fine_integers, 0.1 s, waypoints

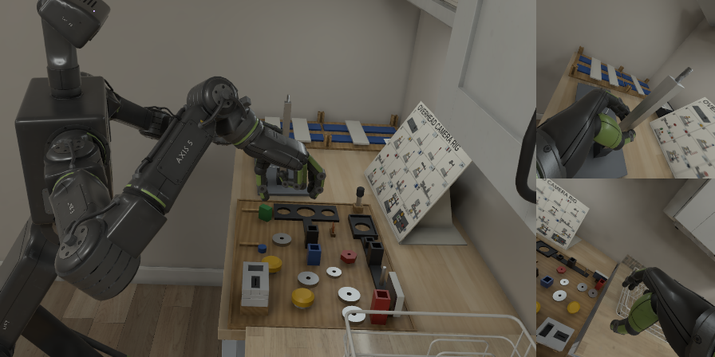R 406 -386 1219, 17 3 -98, 96 -24 16, 69, tips 15 5 124, 24 87 126, 6 90 125, -10 40 66, -21 39 60. L 605 239 1043, 91 -19 -36, -19 -98 4, 20, tips 14 -27 124, 23 -62 125, 6 -63 125, -10 -43 56, -22 -42 51. Base. Camera 126 -1154 1667, 27 85 -46, 96 -27 5
40650,-38614,121919,23984,18766,2333,6875,1524,464,12429,2397,8721,12572,605,8957,12539,-968,3979,6599,-2094,3911,5983,60517,23929,104320,24697,-2012,16922,2037,1409,-2673,12433,2297,-6161,12547,645,-6258,12550,-1030,-4295,5567,-2196,-4199,5101,0,0,0

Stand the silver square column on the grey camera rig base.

42157,-38722,120734,24906,17826,2726,5408,1526,1349,12432,2344,7917,12552,607,8150,12533,-971,3982,6588,-2070,3913,5972,60447,23886,104423,24690,-2001,16925,3053,1422,-2149,12439,2280,-6945,12556,646,-7038,12560,-1030,-4195,5767,-2131,-4111,5177,3,2,0
